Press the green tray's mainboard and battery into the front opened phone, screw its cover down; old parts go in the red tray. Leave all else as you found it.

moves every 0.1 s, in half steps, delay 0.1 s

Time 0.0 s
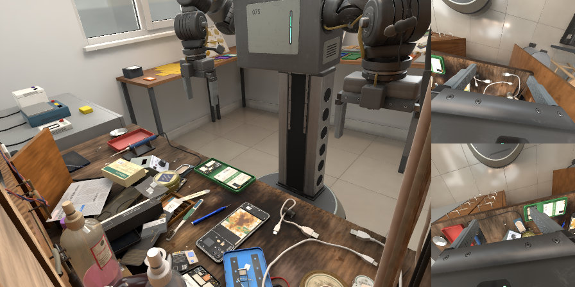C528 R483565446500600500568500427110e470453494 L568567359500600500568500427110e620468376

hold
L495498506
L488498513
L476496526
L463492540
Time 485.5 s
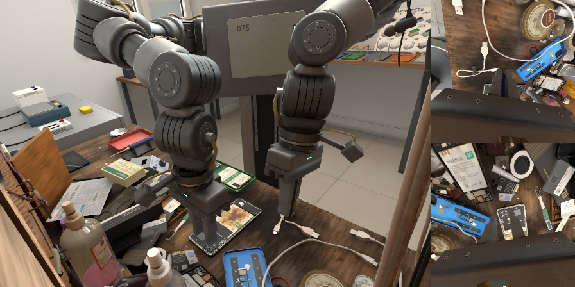C528 R484596337500600500431500573027e448504381 L523588341482597483425475439008e586487367

L479506511480570492500
L479506511478572491500e489504500
L479508511476572491500
L479508511476570491500e493508499
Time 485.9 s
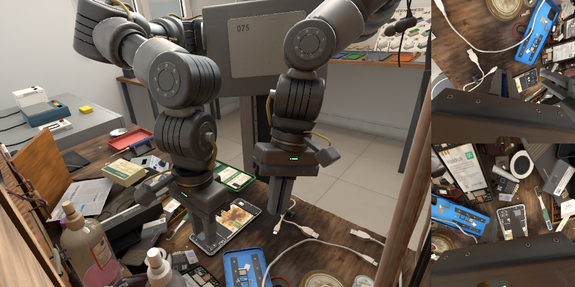C528 R484596337500600500431500573027e448504382 L518590344477595478403475494008e583487368

L479508511476570491500e496514496
L479506511475570488500e500522492
L479506511474568487500e496514496
L479506511471568487500e486506501
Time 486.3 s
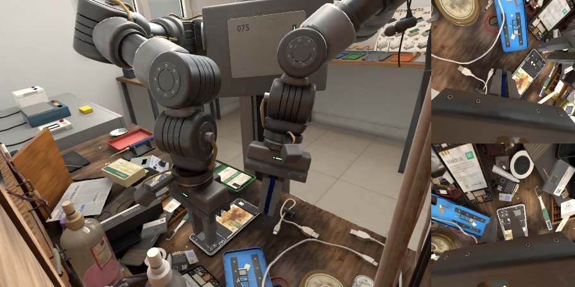C528 R484595337500600500431500573027e448504382 L514591346473593475409484539008e583489367

L478508509471568487500e491512498
L479506511473570486500
L479508511471568484500
L479506511468566484500
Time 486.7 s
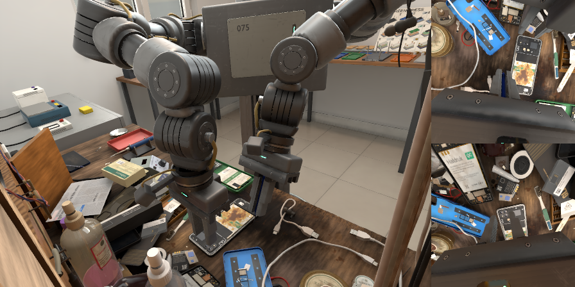C528 R484596337500600500431500573027e448504382 L510593348469590471438504579008e580491367

L479506511468566484500e486510501
L478506512470566483500e491516498
L481508509468566481500e494522495
L479508511467566480500e487514499
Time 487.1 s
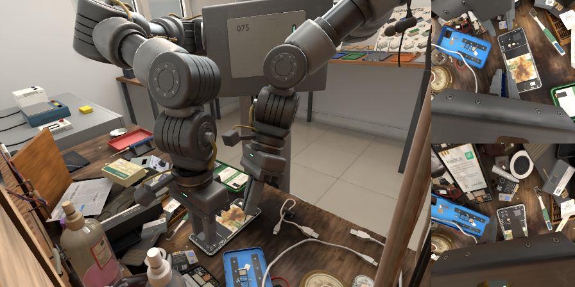C528 R484596337500600500431500573027e448504382 L505594350464587466482529594008e577492367

L479506511467564480500e487514499
L479506511464562480500e486514501
L479506511464562480500e487518499
L481506509468556481500e491520498
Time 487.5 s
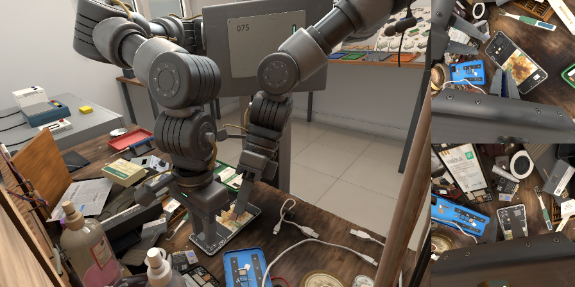C528 R484596337500600500431500573027e448504382 L501596352460583462529551581008e574495367

L485504508472546483500e493512499
L489504506480534487500
L493502505486522492500e494506500
L496500502493510496500e503508497
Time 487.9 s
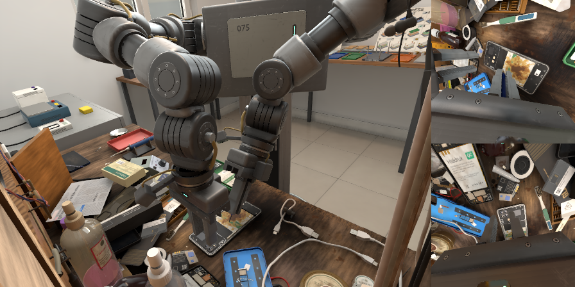C528 R484596337500600500431500573027e448504382 L498597353458581460557558558008e572497367

hold
hold
hold
hold
hold
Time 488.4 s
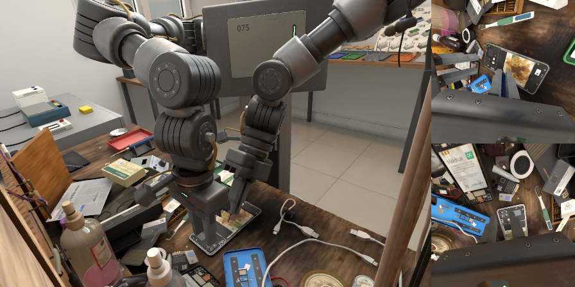C528 R484596337500600500431500573027e448504382 L498597354457581459559559556008e572499367

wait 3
R500508500 L499502501
R500516500
R501526501 L500506500
R503532500 L500508500
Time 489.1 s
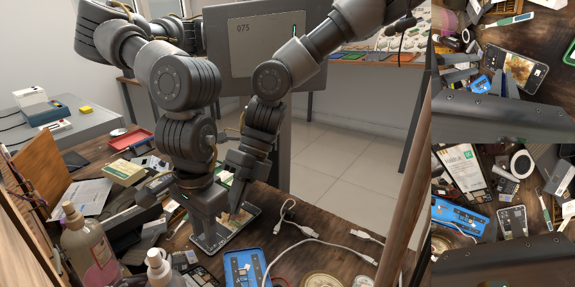C528 R484597337500600500431500573027e448505381 L498597354457581459559559556008e572499367

R501532499 L500512500
R500526500 L500514500
R500516500 L500514500
R500510500 L500512503
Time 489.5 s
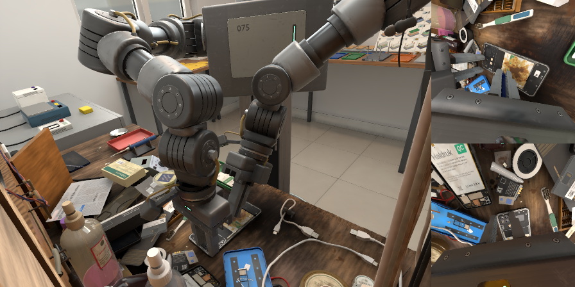C528 R485604337500600500431500573027e449510380 L498600353457581459559559555008e572501367

L500514503
R500502500 L500516503e505522494
Le508520494
L501516501506502497500
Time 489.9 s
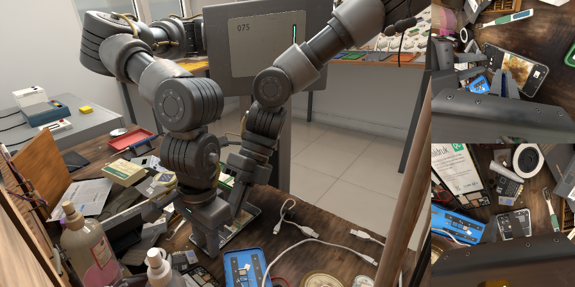C528 R485604337500600500431500573027e449510380 L498600354457579458558561555008e572502366

hold
hold
R499502499501500499488
hold
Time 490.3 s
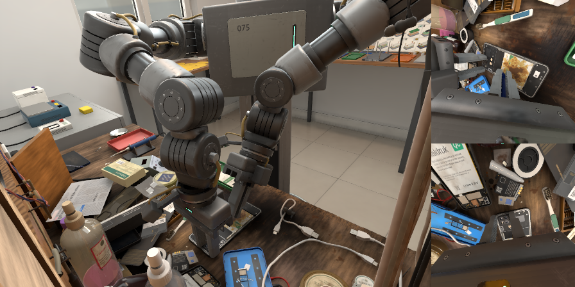C528 R485604337500600500431500573027e449510380 L498600354456580458558561555008e573503366

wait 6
R500500497
hold
R500498497
hold
R500496497
hold
hold
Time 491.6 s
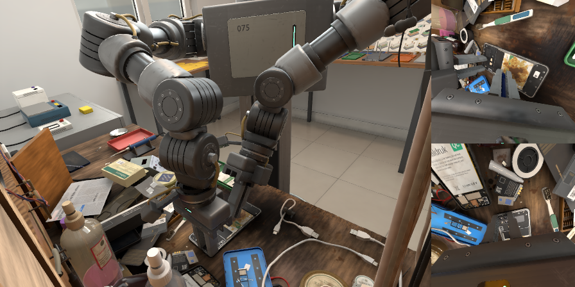C528 R485604338500600500431500573020e449510380 L498600354456580458558561555008e573503366

hold
hold
L501516501
hold
hold
hold
hold
R500494497
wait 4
